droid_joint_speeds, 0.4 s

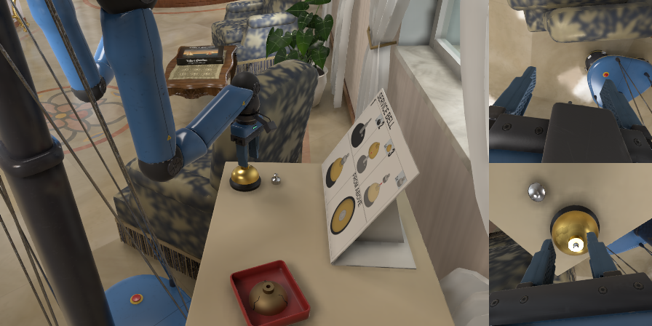R joints -10 -4 113 0 -108 -94, 398 -160 88, 0 0 -100, -97 -23 0, 46. L joints 42 10 104 0 -115 -42, 383 485 134, 0 0 -100, 0 -100 0, 94. Torso joints 745. Base. Camera -293 -934 738, 55 63 -54, 74 -67 -4

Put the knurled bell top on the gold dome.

[0.40, 0.30, -0.45, 0.00, 0.15, -0.40, 0.51, 0.01, 0.00, 0.01, 0.00, 0.00, -0.01, 0.00, 0.000, 0.000, 0.000, 0.000]
